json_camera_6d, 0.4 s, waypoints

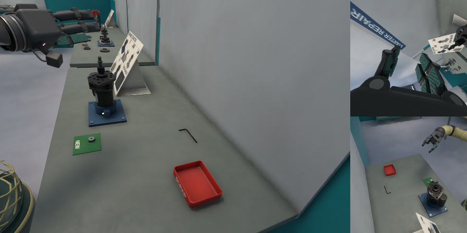R -235 -229 472, 47 -44 76, -78 19 60, 50. Base. Camera 464, 9 -84 -53
{"arm": {"position": [-0.235, -0.229, 0.472], "rotation": [0.406, 0.876, 0.260, -0.782, 0.186, 0.595], "gripper": 0.050}, "base": [0.000, 0.000, 0.000]}

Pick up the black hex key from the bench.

{"arm": {"position": [-0.158, -0.252, 0.472], "rotation": [0.753, 0.658, -0.028, -0.423, 0.516, 0.745], "gripper": 0.050}, "base": [0.000, 0.000, 0.000]}
